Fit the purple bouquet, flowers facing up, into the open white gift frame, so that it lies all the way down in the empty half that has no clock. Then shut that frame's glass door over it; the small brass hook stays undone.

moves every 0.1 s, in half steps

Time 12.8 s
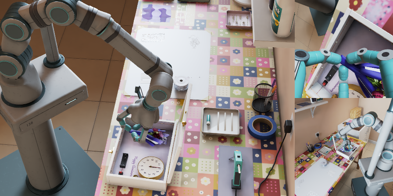C545 R475862560459591507589541483015t500483660i515508661m484508660e425730585

R510546498
R507534499
R503524499
R500520500
R500518500t500500501i496499497m503500499
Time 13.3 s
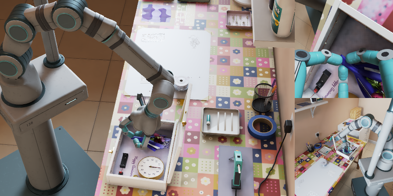C545 R476871560460591507590541483013t500486658i515507661m484507659e430735584

R500516500
R500514500t500497501i499501498m501501499
R501512498t500493501i503504499m498503500
Rt500491501i506505500m495505501
R500502500t500493501i506505501
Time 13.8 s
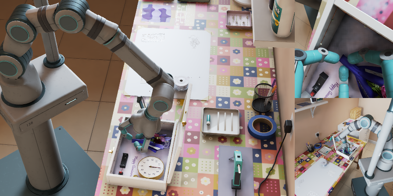C545 R477874560460591507590541483024t500477660i518510660m481511660e432737584

hold
hold
R502478501t500499501
R503454499i501501501
R504432497496506494500
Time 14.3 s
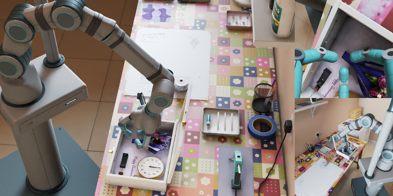C545 R477869560460592507590540483030t500475661i521513661m479512661e430734584

R500418496493514488500
R504402487488524479500e425422508
R505392476484532470500e412412508
R514390462484536465500
R521394452488538465500
